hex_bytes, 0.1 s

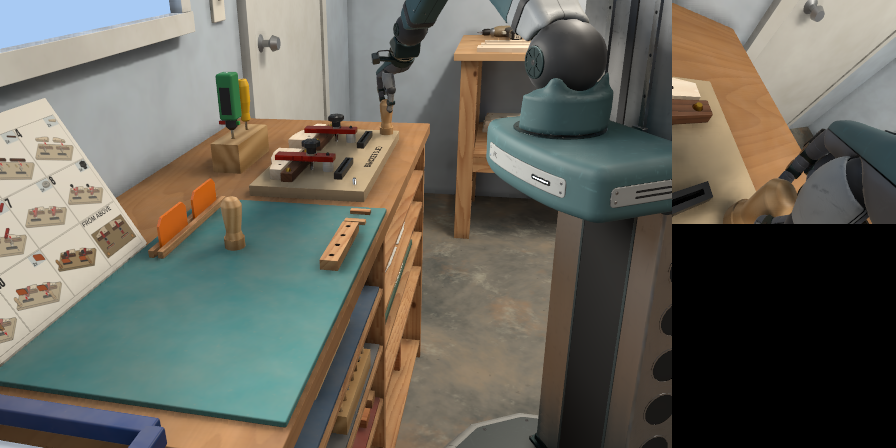R 120 381 1680, -1 100 4, -28 -4 96, 19, tips 16 25 124, 14 75 125, 6 44 72. Base. Camera 1284, -1 39 92, 100 3 0

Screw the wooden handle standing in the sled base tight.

800800800800800800CD679882F7FE8657D8800800800800800800800
